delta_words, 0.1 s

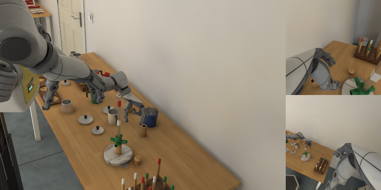R -152 369 581, -13 96 23, 87 0 49, 104, tips 9 -10 133, 25 112 135, 7 113 135, -11 113 131. L 4 879 1183, -8 89 -45, -99 -4 11, 57, tips 13 -15 134, 26 -87 135, 7 -88 135, -11 -43 71. Base. Camera 1059, 3 52 85, 100 -6 0

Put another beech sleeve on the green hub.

R right 0 L right 4 down 3 away 16 ccw 12 tipright 1 close 1t500500500i500500500m500500500r500500500 B500500500
